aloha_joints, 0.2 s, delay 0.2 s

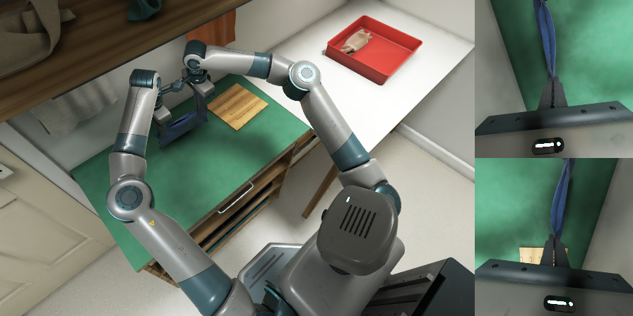R joints 112 15 -99 60 106 -94 -46, 754 -113 119, 9 0 -100, 100 0 9, 4. L joints 109 10 -92 56 100 -97 -44, 756 64 119, 10 0 -100, -100 0 -10, 3. Torso joints 457. Base. Camera 131 260 903, 38 -35 -85, -67 -74 0
[1.895, 0.178, -1.607, 0.975, 1.750, -1.691, -0.769, 0.03, 1.951, 0.268, -1.728, 1.045, 1.845, -1.637, -0.805, 0.03, 0.457, 0.000, 0.000, 0.000]

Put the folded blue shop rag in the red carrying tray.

[1.960, 0.200, -1.579, 1.005, 1.753, -1.732, -0.755, 0.05, 2.022, 0.257, -1.717, 1.046, 1.856, -1.662, -0.790, 0.04, 0.456, 0.000, 0.000, 0.000]
